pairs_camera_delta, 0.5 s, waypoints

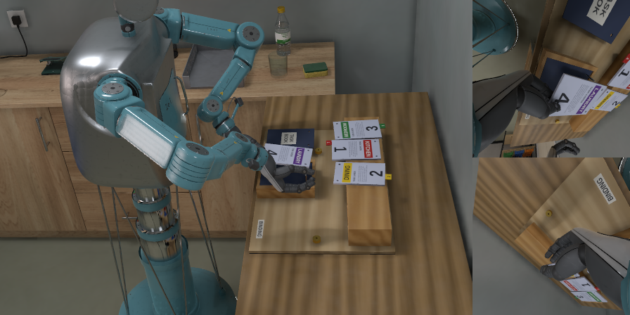R 201 54 1809, 99 -6 -8, 10 80 58, 18, tips 15 30 124, 21 63 125, 4 63 125. L 89 -4 2006, 83 35 -44, 1 -79 -61, 0, tips 17 -40 124, 22 -54 125, 6 -54 125. Base. Camera 2138, -10 -81 -58

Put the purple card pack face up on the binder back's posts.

R: position x=+0 y=+2 z=-4 rotation rx=+0.5 ry=+3.3 rz=+2.4 grip=+1 index index_x=+0 index_y=+1 index_z=+0 middle middle_x=+0 middle_y=+0 middle_z=+0 | L: position x=-3 y=+3 z=+0 rotation rx=-0.4 ry=-2.2 rz=-1.6 thumb thumb_x=+4 thumb_y=-37 thumb_z=-22 index index_x=-3 index_y=+27 index_z=-15 middle middle_x=-1 middle_y=+12 middle_z=-6 | base forward=+0 left=+0 turn_left=+0.0
